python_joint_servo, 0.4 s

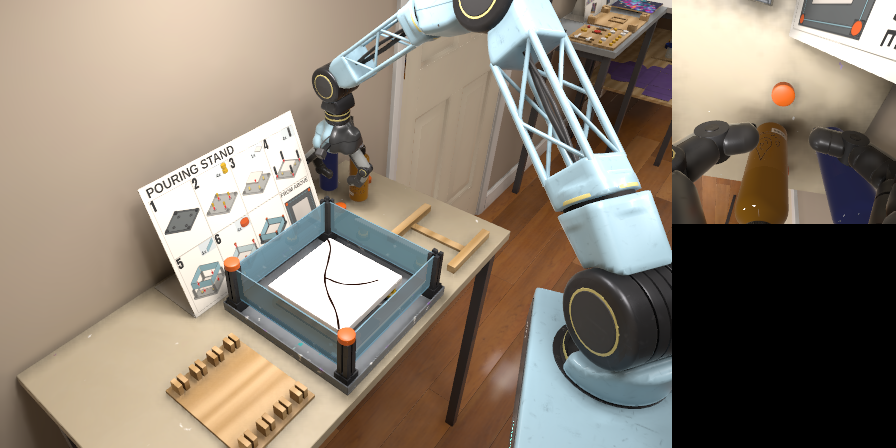R joints 51 50 20 84 -25 49 -13, 660 -502 94, -1 -6 -100, 99 -16 0, 42, tips 0 -34 158, 30 122 159, 0 32 160, -30 122 159. Torso joints 551. Base. Camera 251 622 897, 27 -73 -62, -94 -35 0
arm.servo_j([0.896, 0.865, 0.348, 1.459, -0.429, 0.863, -0.228])
arm.gripper.move(0.042)
arm.move_thumb(0.000, -0.034, 0.158)
arm.move_index(0.030, 0.122, 0.159)
arm.move_middle(0.000, 0.032, 0.160)
arm.move_ring(-0.030, 0.122, 0.159)
torso.move(0.551)
base.move(0.000, 0.000, 0.000)

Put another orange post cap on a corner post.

arm.servo_j([0.881, 0.917, 0.322, 1.464, -0.443, 0.801, -0.214])
arm.move_index(0.030, 0.125, 0.156)
arm.move_middle(0.000, 0.031, 0.160)
arm.move_ring(-0.030, 0.125, 0.156)
